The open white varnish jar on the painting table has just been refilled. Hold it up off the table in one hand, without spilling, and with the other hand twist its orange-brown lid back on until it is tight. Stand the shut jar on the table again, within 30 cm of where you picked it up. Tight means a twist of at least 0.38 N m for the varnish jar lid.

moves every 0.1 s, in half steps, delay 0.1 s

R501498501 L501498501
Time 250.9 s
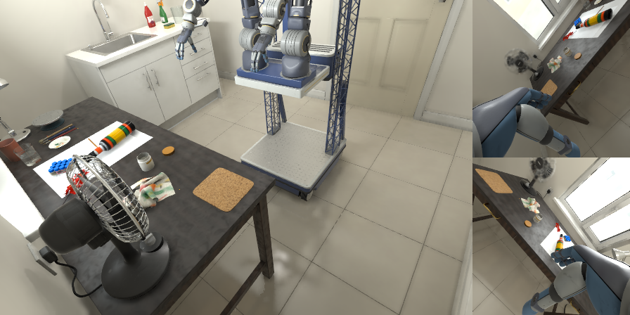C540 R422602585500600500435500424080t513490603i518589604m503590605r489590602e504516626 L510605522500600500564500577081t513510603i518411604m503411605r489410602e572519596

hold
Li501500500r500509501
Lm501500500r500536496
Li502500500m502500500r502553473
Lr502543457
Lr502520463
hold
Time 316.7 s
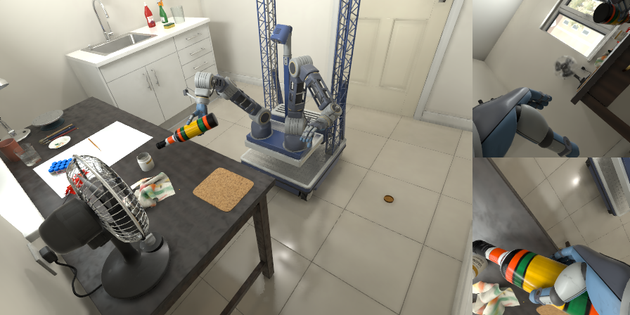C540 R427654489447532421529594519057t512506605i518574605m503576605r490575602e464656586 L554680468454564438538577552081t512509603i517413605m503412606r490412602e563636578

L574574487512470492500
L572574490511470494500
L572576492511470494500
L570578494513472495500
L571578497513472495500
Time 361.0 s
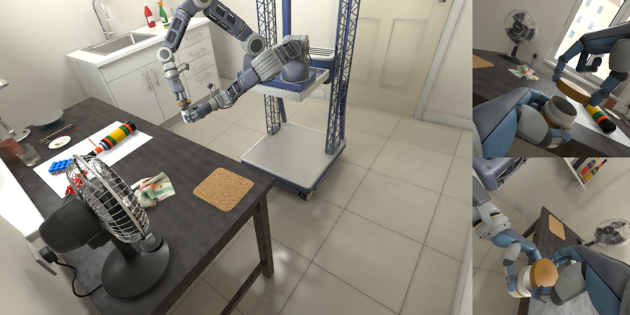C540 R415639526500600500534500406049t512510604i519572606m504571605r492537546e448546600 L417654526404521521521500598050t512490604i517427606m503427605r489427602e516598500

R501524501
R501522501499500501500
R501518501
R501512501
R500510500
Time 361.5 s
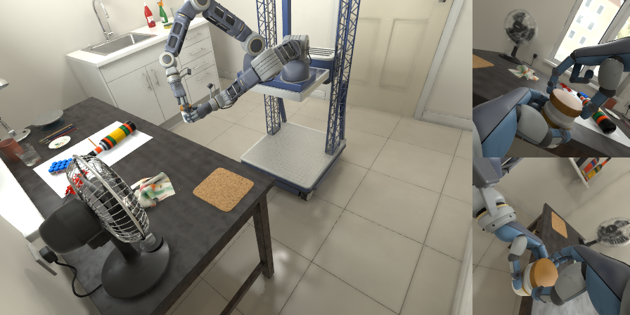C540 R415645526498600500534500406049t512510604i519572606m504571605r492537546e445548599 L417654526404521521521500598050t512490604i517427606m503427605r489427602e516598500

R500510500
hold
R501500501
hold
hold
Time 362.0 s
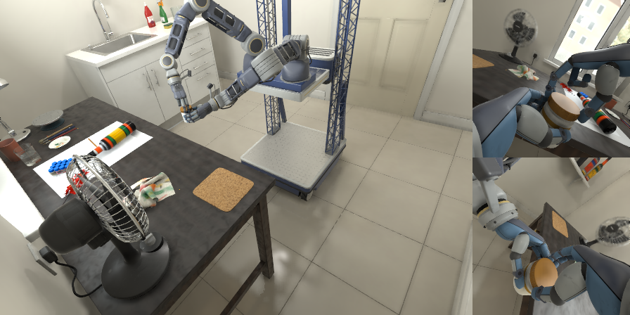C540 R415646526498600500534500406049t512510604i520572606m504571605r492537546e445549599 L417654526404521521521500598050t513489604i517427606m503427605r489427602e516598500

R501500501500510500500
R501500501500528500500
R503500500500552500500
R503498500497574500500
R501500501497584500500
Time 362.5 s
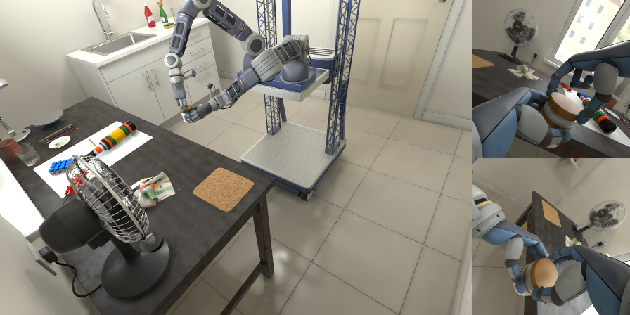C540 R415646526498600500498500400049t511510604i520571606m504571606r492537546e449545601 L417654526404521521521500598050t512489604i517427606m503427605r489427602e516598500

R501500501497588500500
R501500501499590501500
R501498501499590501500
R501498501497588500500
R501500501497588500500
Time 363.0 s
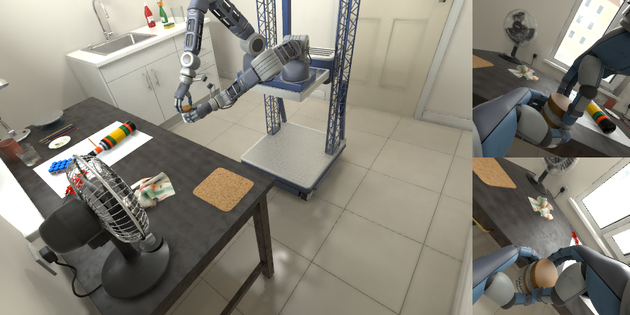C540 R416646526498600499425498434049t510510604i520571606m504571606r492537546e461539593 L417654526404521521521500598050t512489604i517427606m503426605r489427602e516598500

R501500501499588501500
R501500501499588501500t506544484m501475492
R501500501499590501500
R501500501500586500500
R501500501500564500500
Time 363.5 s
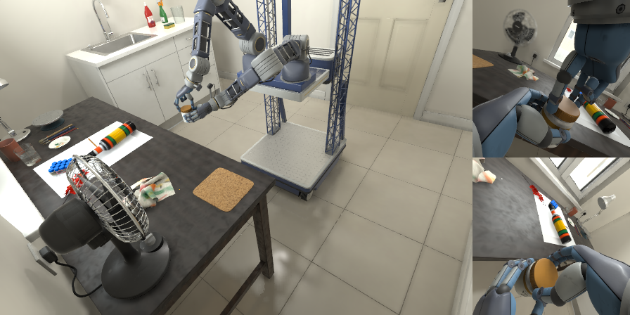C540 R416647526498600500401498511049t510510604i520571606m506571605r492537546e465543580 L417654526404521521521500598050t511489604i517427606m503426605r489427602e516598500

R501502501499540501500t507544484
R501500501499530501500
R500500503500530500500
R499500501500530500500
R500502500500528500500t507544484
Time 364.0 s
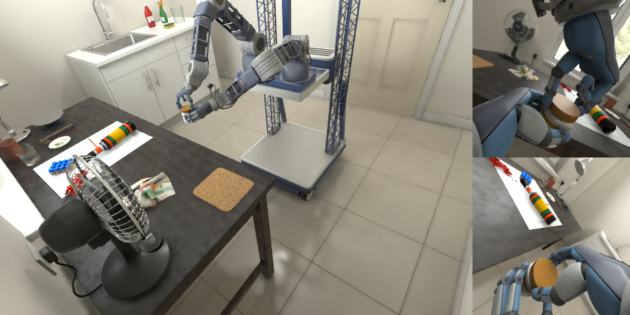C540 R416647526498600500410498543049t511510604i520571606m506571605r492537546e464547575 L417654526404521521521500598050t511489604i517427606m503426605r489427602e516598500

R501502501500534500500
R499500501499556501500
R499500501497576500500 Lt506456483i500527495
R500500500497586500500
R500502500499588501500
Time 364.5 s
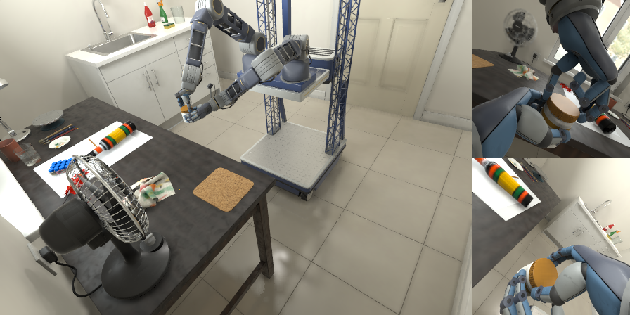C540 R416647526498600499447499585049t513509604i520571606m506571605r492537546e460556568 L417654526404521521521500598050t512489604i517427606m503427605r489427602e516598500

R500502500500576500500
R500502500499552499500
R499500501497536500500
R499500501499530501500
R499502501499528501500
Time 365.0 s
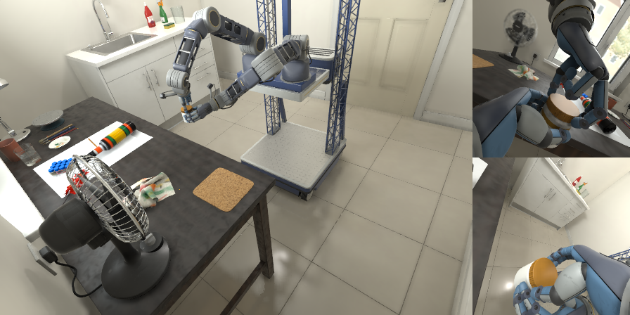C540 R416647525498600500494500600049t513509604i520571606m506571605r492537546e456564564 L417654526404521521521500598050t512489604i517427605m503427605r489427602e516598500

R497502500499528501500
R499502501499530499500
R499502501499542499500
R499502501497558500500
R497502500497570500500
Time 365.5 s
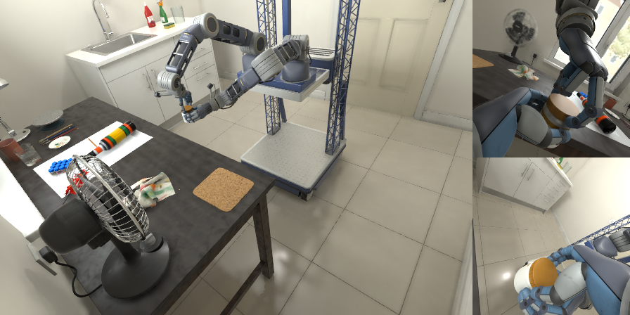C540 R416647525498600500531501595049t514509604i520571606m506571605r492537546e452570563 L417654526404521521521500598050t512489604i517427605m503427605r489427602e516598500

R497502500499574501500
R499502501499574501500t506544483i497478497m499476492
R497502503497574500500
R497502503497576500500
R497502503496576502500
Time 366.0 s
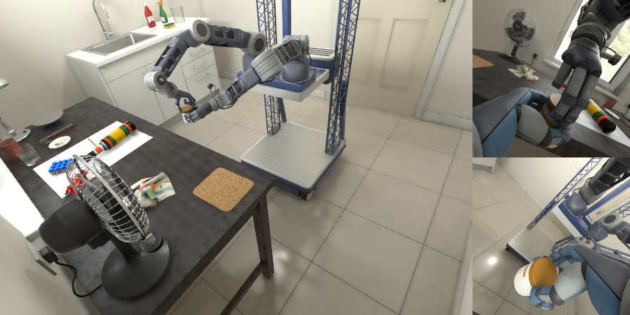C540 R416647525498600501584501554049t513509604i521571606m506571605r492537546e438577574 L417654526405521521522500598050t511489604i517427605m503426605r489427602e516598500

R499502501496576502500 Lt507456483
R497502500497576500500
R497502500497566500500
R501498501500472500500t515544484m497474492 L501498501500500500500
Rt518543484
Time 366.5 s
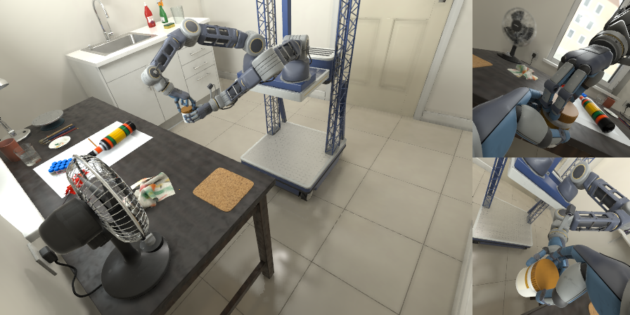C540 R416647526499600500598501521049t507510604i521571606m506572605r492537546e430580585 L417654526405521523524500597050t512489604i517427605m503426605r489426602e517598500

hold
R499500504 L501496501
hold
R499500501499508501500 L501496499
R499500501499516501500e490506517
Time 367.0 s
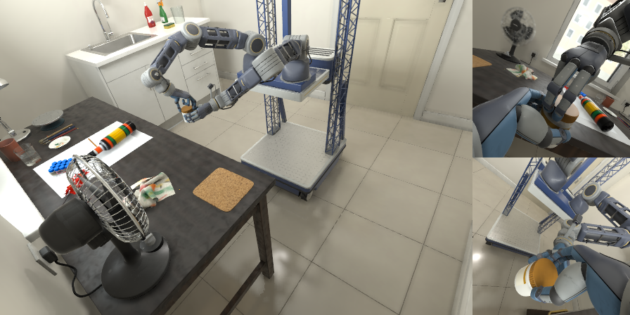C540 R416647525499600500596501528049t513509604i520571606m505571605r492537546e430581584 L417654526405521523524500597050t512489604i517427605m503426605r489426602e517598500

R499500501499522501500
R499500501499520501500e487508523
R500498500499516501500
Rt513545483i496478497m499476493 L501498501
Lt508457483m500516497r500508499
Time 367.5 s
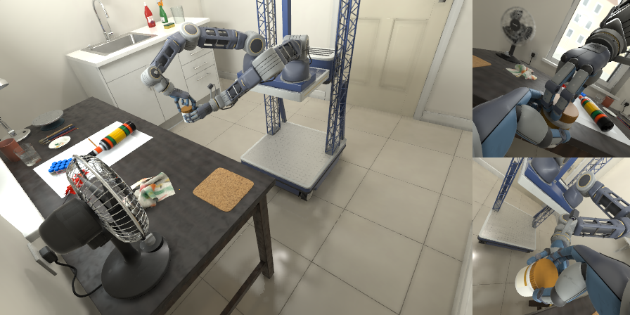C540 R416647526498600500599501516049t509510604i521571606m506571605r492537546e428582588 L417654526405521524524500597050t511489604i518427605m503426605r489426602e517598500

hold
Rt515545482i496478496
hold
hold
R501500501500498500500t509525495i497489499m499487497
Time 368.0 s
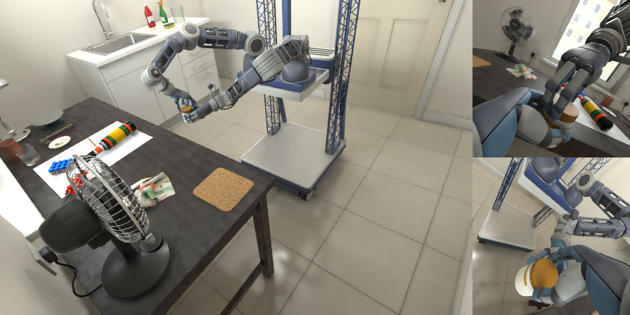C540 R416647525498600500599502517049t510509604i521571606m505571605r492537546e428582588 L417654526405521524524500597050t512489604i518427605m503426605r489426602e517598500

R501500501500494500500t499500500i500500501m500499500e496514499
R501500501499494501500t500498500i500502500m500502500e493514499
R500498503499494501500t501496500i500504500m500504500e494512500
R500498503500494500500t503487499i500511499m500510500r500499502e498508496
R501492501500496500500t504480498i500516498m500517500r500499504e501502499 Lt503456483m501514497r501507500
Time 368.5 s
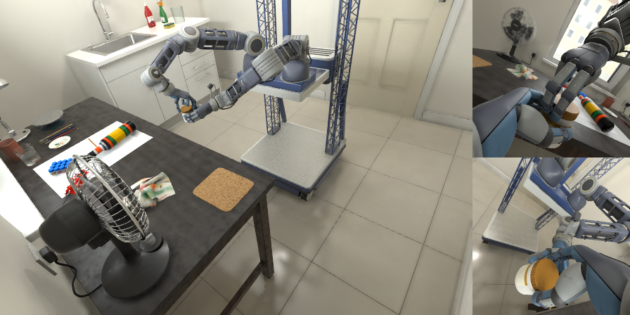C540 R416647526498600500597502524062t510503604i521577606m505577605r492536547e427585587 L417654526405521522523500597050t517490604i517427605m503428605r489429602e517598500

R501470501t503487499i499511499m500510500r500499504 L501498501500498500500
R499446507t502497500i499502500m500502500r500499505 L501498499
R494424516t501503501m500498500r500499504 L492496485500498500500
R487414529t500503501r500499504 L482496470500496500500t500456483
R478420548t500502501 L471496452500492500500
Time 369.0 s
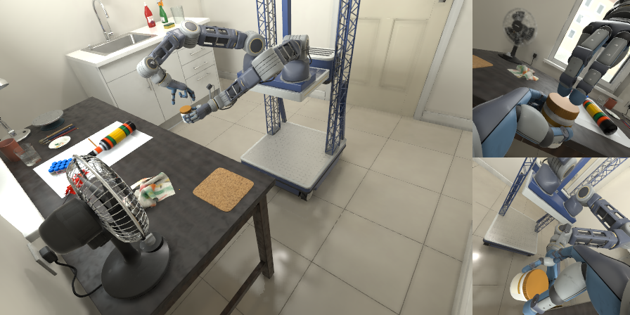C540 R414632529498600500597502525080t513492604i520586605m505586605r492534554e429577590 L415654522404521520521500598050t517490604i517427605m503428605r489429602e516598500

R470432562 L462496438500490500500
R464450575 L454496429500490500500
R461468581501500499500 L451498423500490500500
R461484578 L451502420500490500500
R467494570 L449506419500490500500t500456483
